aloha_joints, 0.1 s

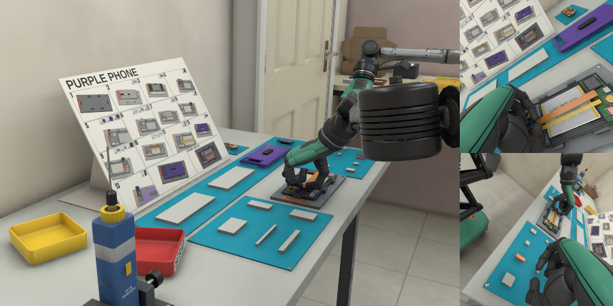R joints 80 63 -73 77 118 -83 -79, 510 -318 925, 0 -1 -100, -1 100 -1, 5, tips 18 32 106, 18 61 108, 6 43 74, -10 40 66, -21 39 60. L joints 89 32 -98 103 43 -73 90, 537 37 863, 0 -6 -100, -99 -12 1, 0, tips 18 -35 106, 19 -56 108, 6 -44 69, -10 -41 61, -21 -40 55. Torso joints 242. Base. Camera 216 945 1263, 46 -83 -31, -87 -49 1
[1.561, 0.554, -1.709, 1.798, 0.758, -1.270, 1.564, 0.00, 0.018, -0.035, 0.106, 0.019, -0.056, 0.108, 0.006, -0.044, 0.069, -0.010, -0.041, 0.061, -0.021, -0.040, 0.055, 1.402, 1.098, -1.267, 1.350, 2.061, -1.447, -1.385, 0.05, 0.018, 0.032, 0.106, 0.018, 0.061, 0.108, 0.006, 0.043, 0.074, -0.010, 0.040, 0.066, -0.021, 0.039, 0.060, 0.242, 0.000, 0.000, 0.000]

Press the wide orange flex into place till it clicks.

[1.564, 0.550, -1.713, 1.792, 0.760, -1.271, 1.550, 0.00, 0.018, -0.037, 0.106, 0.019, -0.054, 0.107, 0.006, -0.044, 0.069, -0.010, -0.040, 0.061, -0.021, -0.040, 0.055, 1.402, 1.098, -1.268, 1.350, 2.061, -1.447, -1.385, 0.05, 0.018, 0.033, 0.107, 0.018, 0.061, 0.108, 0.006, 0.043, 0.074, -0.010, 0.040, 0.066, -0.021, 0.039, 0.060, 0.242, 0.000, 0.000, 0.000]
